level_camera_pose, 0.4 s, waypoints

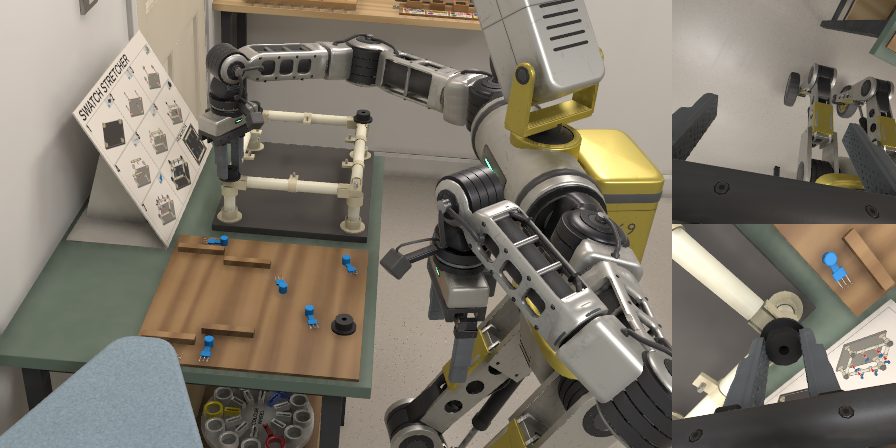R -159 796 1451, 0 100 0, -61 0 -80, 28. L 175 697 850, 0 100 0, -11 0 99, 110. Base. Camera 920, 3 53 85, 100 -5 0
R460699613500600500439500420028 L544674463500600500489500599110 B500500500

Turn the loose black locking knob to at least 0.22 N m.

R460699613500600500400500499000
